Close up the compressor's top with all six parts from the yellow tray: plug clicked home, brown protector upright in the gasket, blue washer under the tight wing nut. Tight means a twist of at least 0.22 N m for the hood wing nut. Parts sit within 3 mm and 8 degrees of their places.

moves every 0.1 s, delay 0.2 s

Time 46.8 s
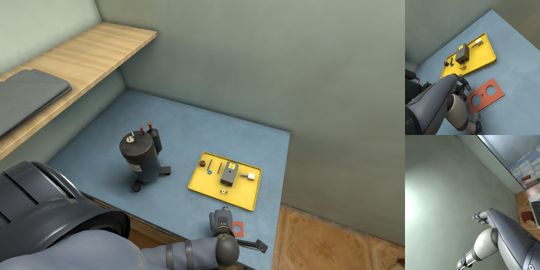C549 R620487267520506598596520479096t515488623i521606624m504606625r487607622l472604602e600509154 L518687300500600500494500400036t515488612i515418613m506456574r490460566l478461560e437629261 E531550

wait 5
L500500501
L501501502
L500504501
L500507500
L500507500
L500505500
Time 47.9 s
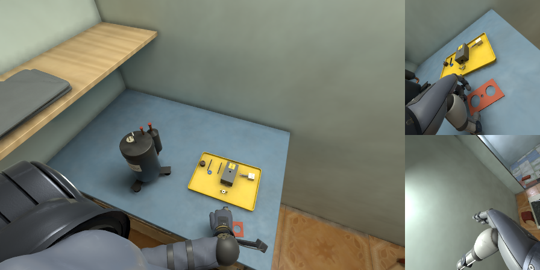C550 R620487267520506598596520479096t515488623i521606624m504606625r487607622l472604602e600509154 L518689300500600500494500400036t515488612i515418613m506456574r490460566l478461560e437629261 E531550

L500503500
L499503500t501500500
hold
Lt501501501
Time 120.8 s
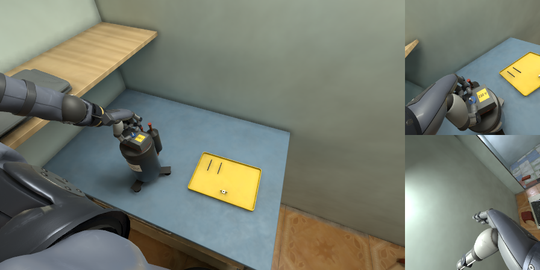C550 R620487267520506598596520479096t515488623i521606624m504606625r487607622l472604602e601509154 L439625358517598492456500410012t517473607i517434608m506457569r490459560l478459554e384519300 E531550

Lr500500502l501501504
Lr500500502l501501503
L500496500t500499500i500501500r500500502l500500502
L500485500r500500502l500500501
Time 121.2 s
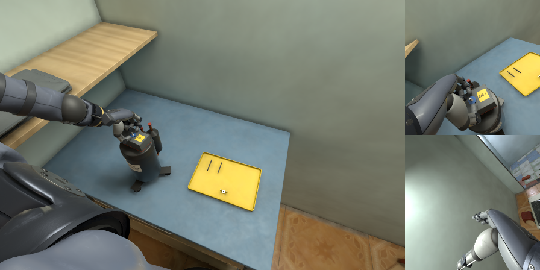C550 R620487267520506598596520479096t515488623i521606624m504606625r487607622l472604602e600509154 L439625358518598492456500410012t517473607i517433608m506457574r490460564l479461558e384519300 E531550

L504478498501501501500r500499501l500500501
L515481494505501503500
L523488490508501504500
L526496489509502504500
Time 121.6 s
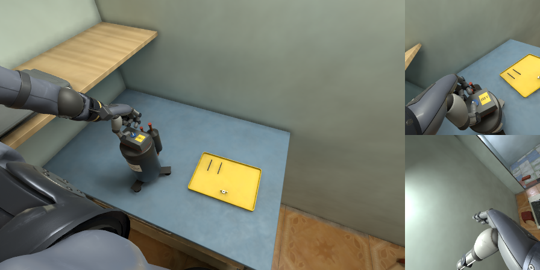C550 R620488267520506598596520479096t515488623i521606624m504606625r487607622l472604602e600509154 L442618357515599495455502411011t517472607i517434608m507457574r490460566l479461559e385514297 E531550

L528503488510502505500
L535510486512501505500
L543517485515501503500
L549524484516503501500
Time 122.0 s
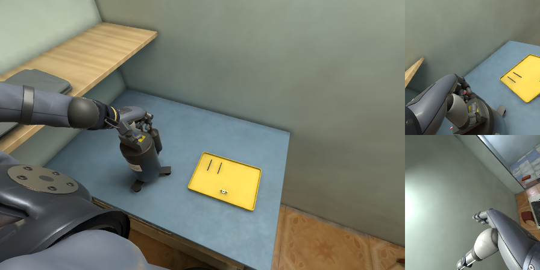C549 R620487267520506598596520479096t515488623i521606624m504606625r487607622l472604602e601509154 L452618353509599508453511413011t517472607i517434608m507457574r490460566l479461560e380525295 E531550

L551529482514503500500
L550534482510503498500
L548537485506504497500
L546540486501505496500
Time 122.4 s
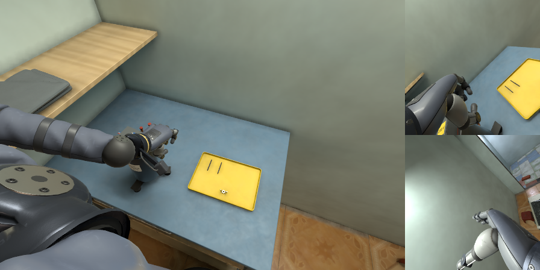C550 R620488267520506598596520479096t515488623i521606624m504606625r487607622l472604602e600509154 L476631345510595529449530419011t517472607i517434608m507457574r490460566l479461560e386557312 E531550

L546542487497505497500
L546542489492505500500
L547541491488505503500
L549540493485505506500
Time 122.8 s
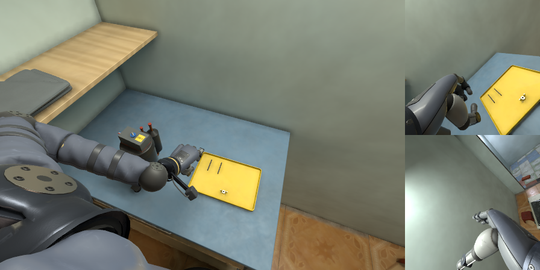C549 R620487267520506598596520479096t515488623i521606624m504606625r487607622l472604602e601509154 L497649339515596524445529422011t517472607i517434608m507457574r490460566l479461560e401580319 E531550

L547541494485504509500e552528517
L540543496488504510500e552523513
L529542497492503508500e542520506
L514536498496502504500
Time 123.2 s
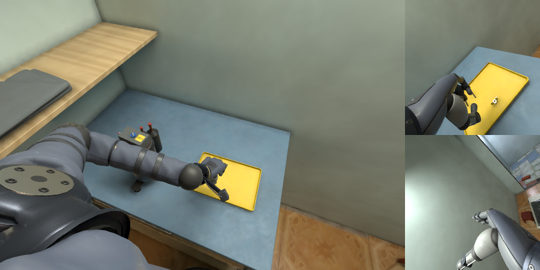C550 R620488267520506598596520479096t515488623i521606624m504606625r487607622l472604602e600509154 L516668336504600503438505422011t517472607i517434608m507457574r490460566l479461560e423594325 E531550

L502526499
L498512500
hold
L500500500
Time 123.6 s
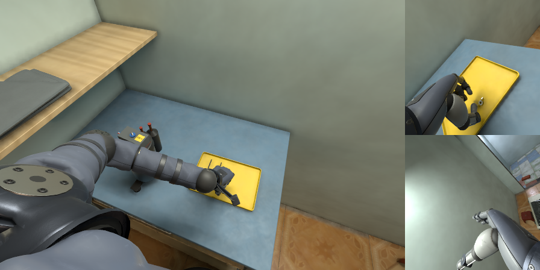C549 R620487267520506598596520479096t515488623i521606624m504606625r487607622l472604602e600509154 L520680335500600500436500423011t517472607i517434608m507457574r490460566l479461560e430599325 E531550

hold
L500501500
L500504500
L500508500
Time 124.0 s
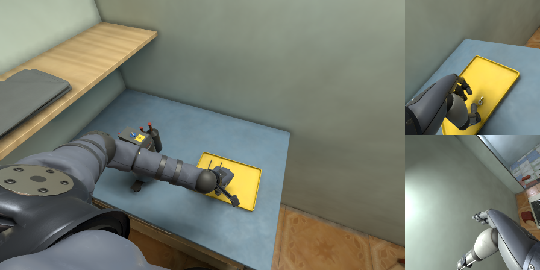C550 R620487267520506598596520479096t515488623i521606624m504606625r487607622l472604602e600509154 L520680335500600500436500423011t517472607i517434608m507457574r490460566l479461560e429599324 E531550

L500512499500500501500
L501515499
L501516500
L500514500
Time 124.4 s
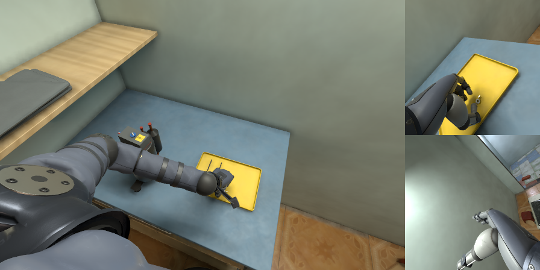C550 R620487267520506598596520479096t515488623i521606624m504606625r487607622l472604602e601509154 L520685335499600500436499423011t517472607i517434608m507457574r490460566l479461560e431601323 E531550

L499510500
L500507500
L500505500
L499505500t501500499
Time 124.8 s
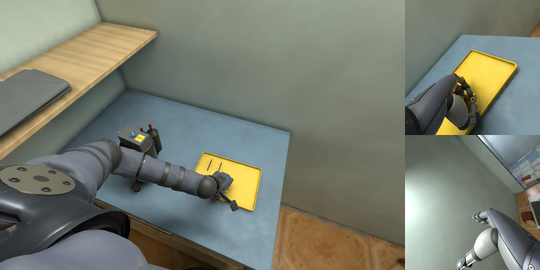C549 R620487267520506598596520479096t515488623i521606624m504606625r487607622l472604602e600509154 L520689335500600500436500423012t517472607i517434608m507457574r490460566l479461560e433603322 E531550

L499506500
hold
hold
L499502500e500499501
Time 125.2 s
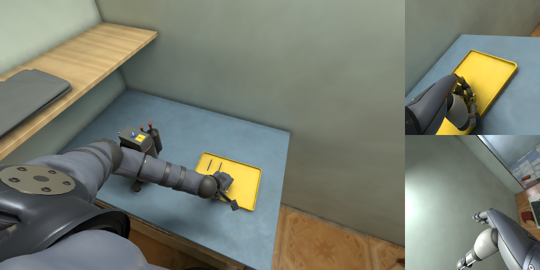C549 R620487267520506598596520479096t515488623i521606624m504606625r487607622l472604602e601509154 L520690336499600499436499423012t517472606i517434608m507457574r490460566l479461560e433603322 E531550

L499497500e498497502
L500490500t501500501e496496502
L500484499e495494503
L499482500e495493504
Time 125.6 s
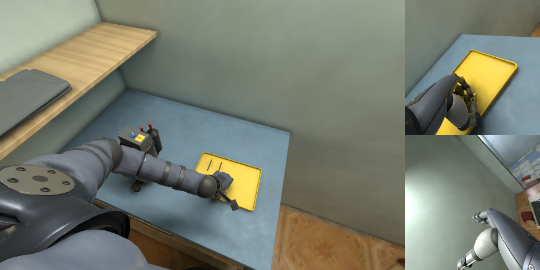C550 R620487267520506598596520479096t515488623i521606624m504606625r487607622l472604602e600509154 L520689335499600499436499423011t518472606i517434608m507457574r490460566l479461560e433602322 E531550

L499483500t499500500e495493504
L500487500e497495504
L501492501e499497502
Le500498501
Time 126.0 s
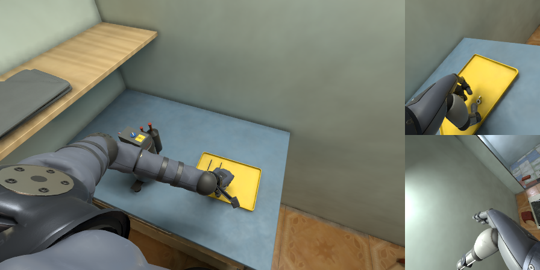C549 R620487267520506598596520479096t515488623i521606624m504606625r487607622l472604602e601509154 L520681335500600500436500423011t517472607i517434608m507457574r490460566l479461560e430599325 E531550

L500499500
hold
hold
L500503500
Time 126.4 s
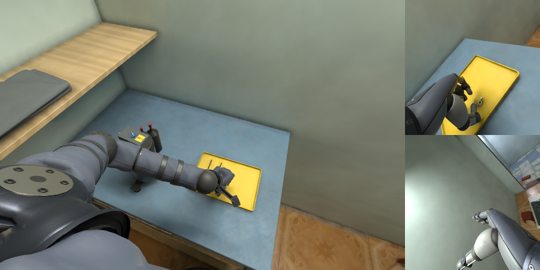C550 R620488267520506598596520479096t515488623i521606624m504606625r487607622l472604602e600509154 L520680335500600500436499423011t517472607i517434608m507457574r490460566l479461560e430599325 E531550

L500507500
L500512499500499499500
L499514500
L499515500
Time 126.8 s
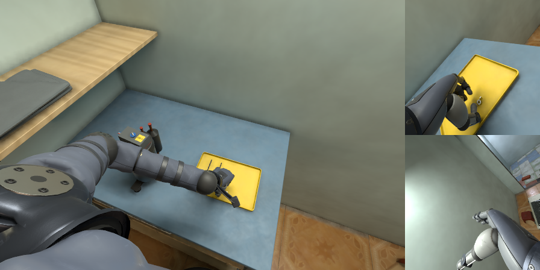C550 R620488267520506598596520479096t515488623i521606624m504606625r487607622l472604602e601509154 L520682335500600500436500423011t517472607i517434608m507457574r490460566l479461560e431600324 E531550

L500514500
L500512499
L500508500
L500505500501500500500
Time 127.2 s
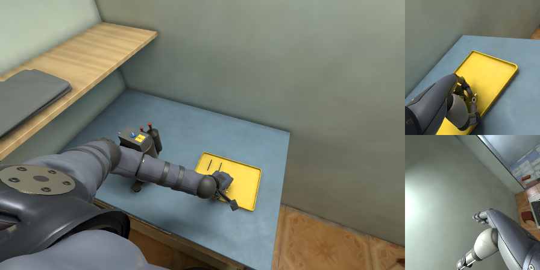C549 R620488267520506598596520479096t515488623i521606624m504606625r487607622l472604602e601509154 L520689335500600500437500423011t517472607i517434608m507457574r490460566l479461560e432603322 E531550

L499505500
L499506499t501500500
hold
L499506500
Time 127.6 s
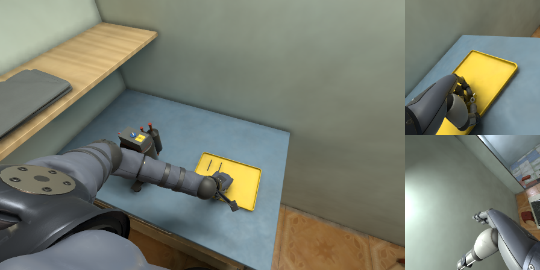C549 R620488267520506598596520479096t515488623i521606624m504606625r487607622l472604602e601509154 L520690336500600500437500423011t517472606i517434608m507457574r490460566l479461560e433604322 E531550

hold
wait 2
L499502500t502500501
L499497499
L499490499e496494504
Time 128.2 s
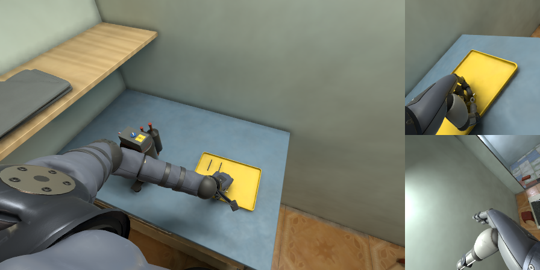C549 R620488267520506598596520479096t515488623i521606624m504606625r487607622l472604602e601509154 L520690336500600500437500423011t517472606i517434608m507457574r490460566l479461560e433603322 E531550

L500484500
L500482500t499500500
L499484500
L500488500
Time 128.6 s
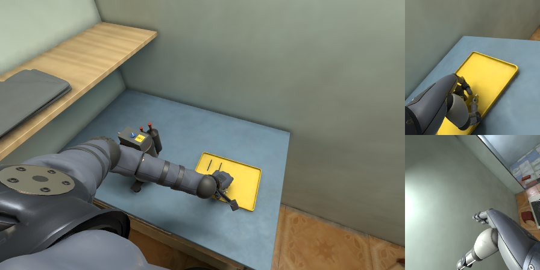C550 R620488267520506598596520479096t515488623i521606624m504606625r487607622l472604602e600509154 L520685335500600500437501423011t519472607i517434608m507457574r490460566l479461560e431601323 E531550

L500492501
hold
L500499500
hold
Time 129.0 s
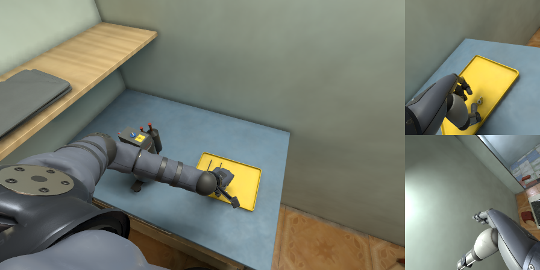C550 R620488267520506598596520479096t515488623i521606624m504606625r487607622l472604602e600509154 L520680335500600501437501423011t518472607i517434608m507457574r490460566l479461560e430599324 E531550

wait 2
L500503500
L501507500499501500500
L501511500
L500514500
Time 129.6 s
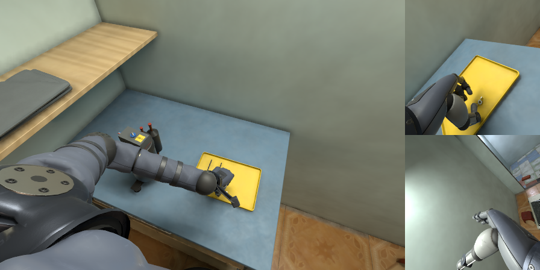C549 R620488267520506598596520479096t515488623i521606624m504606625r487607622l472604602e601509154 L520681335500600501437501423011t518472607i517434608m507457574r490460566l479461560e430600324 E531550

L500515500
L500514500
L500511500
L499508500
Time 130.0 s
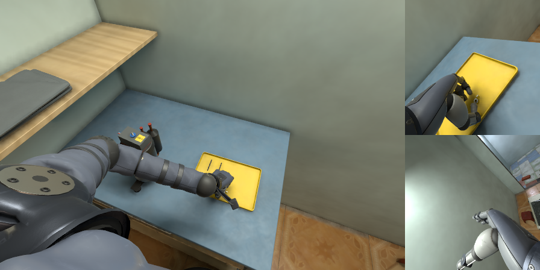C550 R620488267520506598596520479096t515488623i521606624m504606625r487607622l472604602e601509154 L520687335500600500436500423011t518472607i517434608m507457574r490460566l479461560e432603322 E531550

L500506500
L500505500
L499506500t500500499
hold
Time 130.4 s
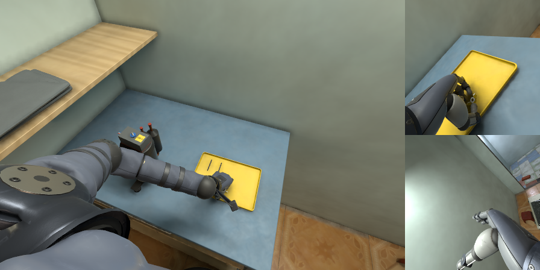C549 R620488267520506598596520479096t515488623i521606624m504606625r487607622l472604602e601509154 L520690336500600499436500423012t517472607i517434608m507457574r490460566l479461560e433604322 E531550

hold
L499502500t501500500e501499502
L499497500
L499490500
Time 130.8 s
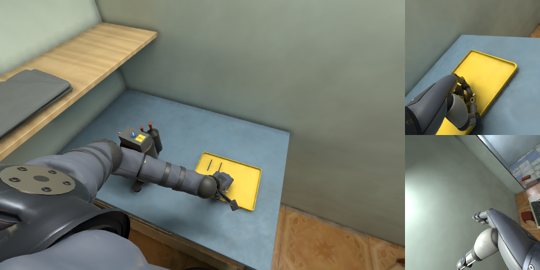C549 R620488267520506598596520479096t515488623i521606624m504606625r487607622l472604602e601509154 L520690336500600499436499423011t517472606i517434608m507457574r490460566l479461560e433603322 E531550

L499484499
L500482499
L500483500
L500487501
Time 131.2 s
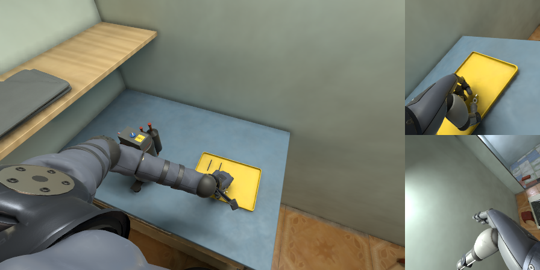C550 R620487267520506598596520479096t515488623i521606624m504606625r487607622l472604602e600509154 L520685335500600500436500423011t518472606i517434608m507457574r490460566l479461560e431601323 E531550

L500493501
L500497500
hold
hold
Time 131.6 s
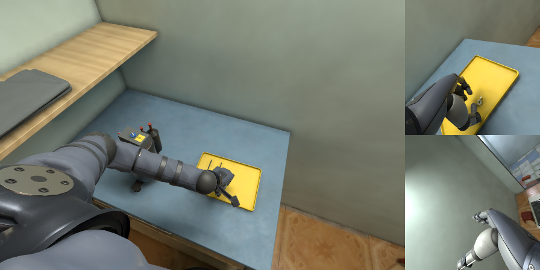C549 R620488267520506598596520479096t515488623i521606624m504606625r487607622l472604602e600509154 L520680335500600500436500423011t518472606i517434608m507457574r490460566l479461560e430599324 E531550

hold
hold
L501500500e497509491
Le493516483
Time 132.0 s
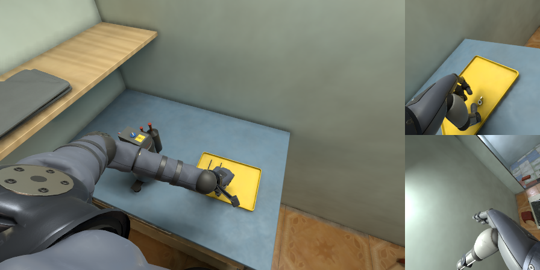C549 R620488267520506598596520479096t515488623i521606624m504606625r487607622l472604602e601509154 L520680335500600500436500423011t518472606i517434608m507457574r490460566l479461560e430599324 E531550

Le493518480
Le494517480
Le495516479
Le497516479
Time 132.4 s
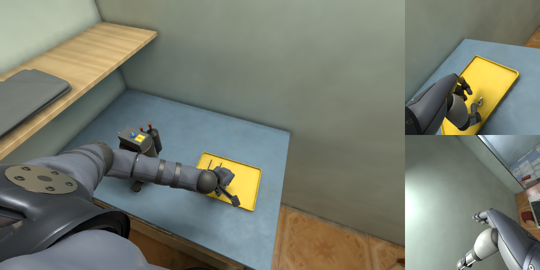C550 R620487267520506598596520479096t515488623i521606624m504606625r487607622l472604602e600509154 L520680335500600499436500423011t518472606i517434608m507457574r490460566l479461560e427606316 E531550

Le498512484
hold
hold
hold
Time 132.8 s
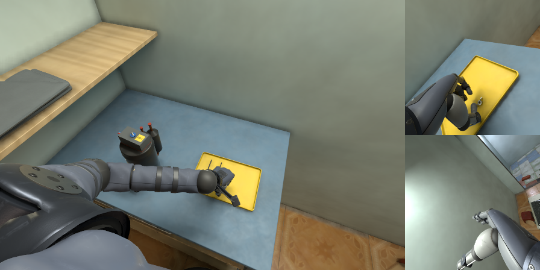C549 R620487267520506598596520479096t515488623i521606624m504606625r487607622l472604602e600509154 L520680335500600499436500423011t518472606i517434608m507457574r490460566l479461560e426611310 E531550

L500499500500508500500
L500498500500517500500
L500496501500526500500
L500495500500533500500
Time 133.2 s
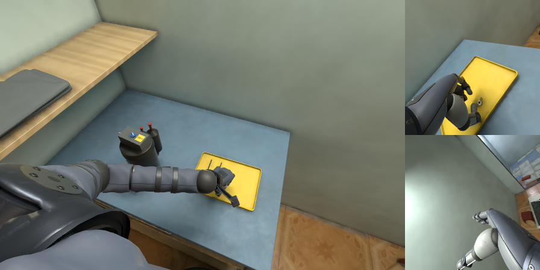C549 R620487267520506598596520479096t515488623i521606624m504606625r487607622l472604602e600509154 L520680335500600500430500429011t518472606i517434608m507457574r490460566l479461560e424608313 E531550

L500495500500536500500
L500495500499536500500
L500495501499532500500
L501496501499527500500
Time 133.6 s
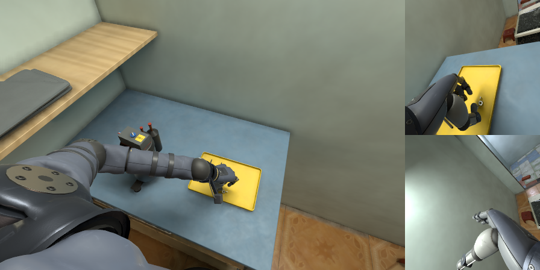C550 R620487267520506598596520479096t515488623i521606624m504606625r487607622l472604602e601509154 L520678335499600500404499471011t518472606i517434608m507457574r490460566l479461560e425595325 E531550

L500497500499522500500e519470524
L500497501500520500500
L500498501500519500500
L500498500499521500500
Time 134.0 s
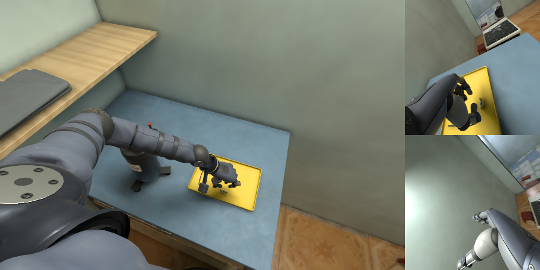C550 R620487267520506598596520479096t515488623i521606624m504606625r487607622l472604602e600509154 L520677335499600500400499505011t518472606i517434608m507457574r490460566l479461560e430585334 E531550

L500497499499524500500
L501497499499528500500
L501497499500534500500
L501497500500539499500
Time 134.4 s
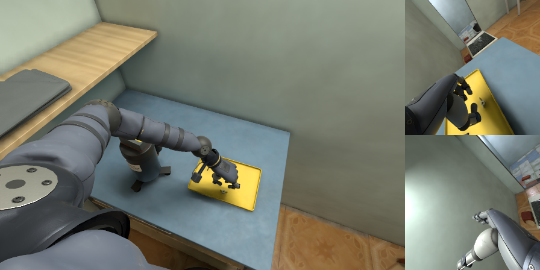C550 R620488267520506598596520479096t515488623i521606624m504606625r487607622l472604602e601509154 L520676335499600500409499541011t518472606i517434608m507457574r490460566l479461560e436584336 E531550

L501498500500540500500e532504502
L501501500500536500500
L501510500500523500500
L500517500500510501500
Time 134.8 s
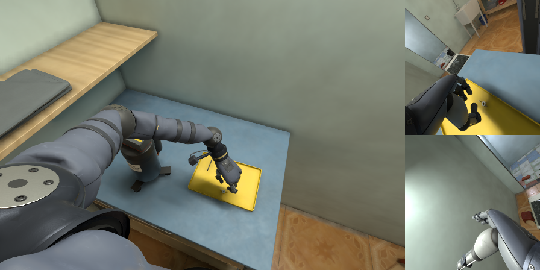C550 R620488267520506598596520479096t515488623i521606624m504606625r487607622l472604602e601509154 L521675335500600500440500580011t518472606i517434608m507457574r490460566l479461560e445587336 E531550

L499513500
hold
hold
hold
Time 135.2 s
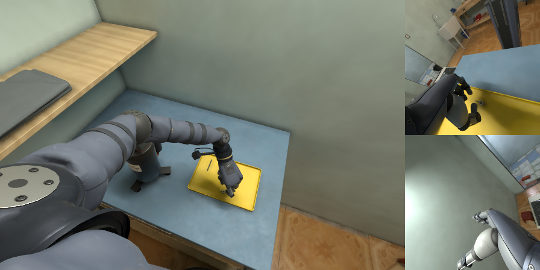C550 R620488267520506598596520479096t515488623i521606624m504606625r487607622l472604602e600509154 L521680335499600499459500591011t518472606i517434608m507457574r490460566l479461560e453590335 E531550

L500503500
L500507500501501499500
L499512500
L499515500
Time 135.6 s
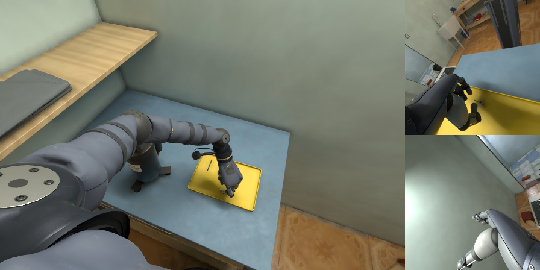C549 R620488267520506598596520479096t515488623i521606624m504606625r487607622l472604602e600509154 L521681335499600500459500591011t518472606i517434608m507457574r490460566l479461560e453591334 E531550

L500516500
L500514500
L500511500e507504497
L499509500e506502499
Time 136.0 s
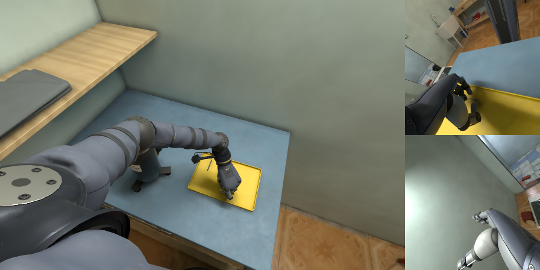C550 R620488267520506598596520479096t515488623i521606624m504606625r487607622l472604602e601509154 L521686335500600500459500591011t518472606i517434608m507457574r490460566l479461560e456594332 E531550

L500506500
L500504500
L500502500
L500502500
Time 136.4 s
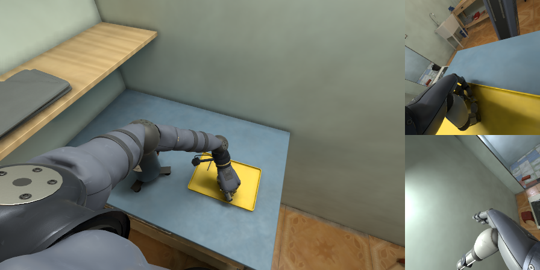C550 R620488267520506598596520479096t515488623i521606624m504606625r487607622l472604602e600509154 L521691335500600500459500591011t518472606i517434608m507457574r490460566l479461560e458595331 E531550

hold
hold
hold
Lt500495500i501504500
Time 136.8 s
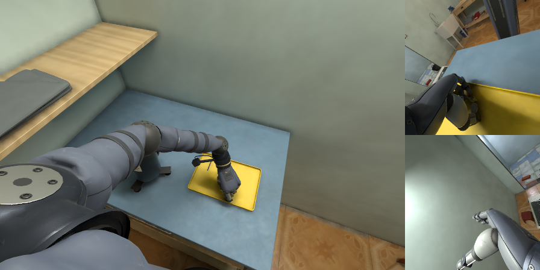C549 R620488267520506598596520479096t515488623i521606624m504606625r487607622l472604602e600509154 L521691335500600500459500591011t518472606i518435607m507457574r490460566l479461560e459596331 E531550

hold
Li501504500
Li500504501
Li500504501
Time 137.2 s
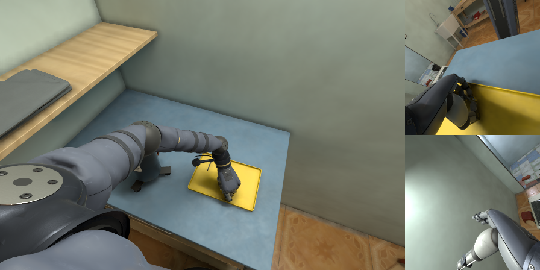C549 R620488267520506598596520479096t515488623i521606624m504606625r487607622l472604602e600509154 L521691335500600500459500591005t518468606i518438607m507457574r490460566l479461560e459596331 E531550

Lt500498501i500504501
Lt500502500i499500500
Lt500499499i500501499m500500499r500500499l500500499
Lt500497497i500503498m500500497r500500497l500500497
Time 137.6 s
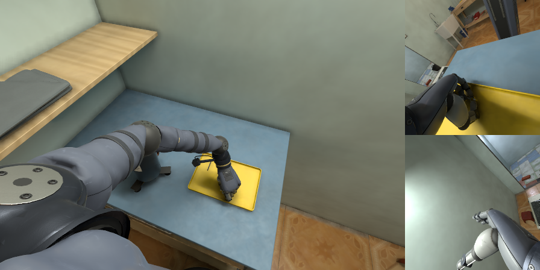C549 R620488267520506598596520479096t515488623i521606624m504606625r487607622l472604602e600509154 L521691335500600500459500591003t518467607i518441608m507457574r490460566l479461560e459596331 E531550

Lt500496498i501504498l501500497
Lt500496499i501504499m500500497r500500497
Lm500500497r500500497l501499498
Lm500500497l500500498
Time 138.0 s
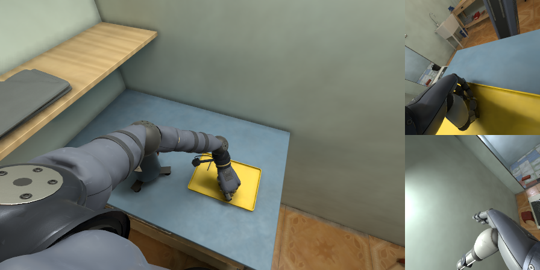C549 R620488267520506598596520479096t515488623i521606624m504606625r487607622l472604602e600509154 L521691335500600500459500591002t518466605i519442607m507457571r490460563l479461557e459596331 E531550

Li500504499m500500497r500500497l500500498
Lt500496499m500500497r500500497l500500498
L499494500
L499483500m500500497r500499497l500499498
